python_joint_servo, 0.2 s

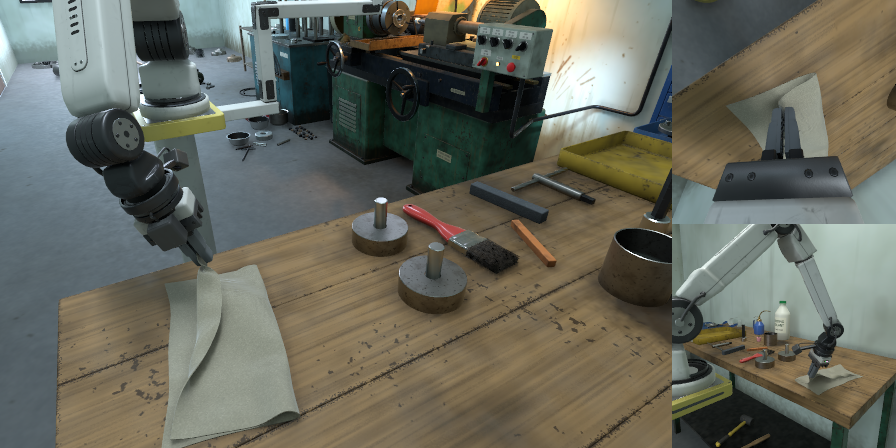R joints 18 40 107 30 44 -22, 522 -64 53, -1 37 -93, 33 88 34, 2. Camera 1017 -126 379, -75 41 -52, 49 87 -1
arm.servo_j([0.313, 0.703, 1.873, 0.525, 0.767, -0.393])
arm.gripper.move(0.002)

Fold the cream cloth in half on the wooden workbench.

arm.servo_j([0.339, 0.752, 1.878, 0.513, 0.736, -0.475])
arm.gripper.move(0.000)
